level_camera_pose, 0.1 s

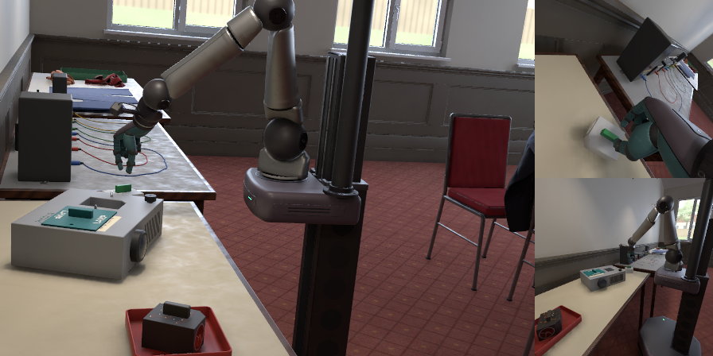R -339 419 1762, 0 100 0, -69 1 72, 13, tips 15 27 125, 15 66 125, 6 44 74, -10 40 66, -21 39 60. Camera 539, 2 23 97, 100 -9 0
R415605691500600500431501572013t500500500i500500500m500500500r500500500l500500500

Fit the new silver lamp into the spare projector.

R415611692500600500431500572012
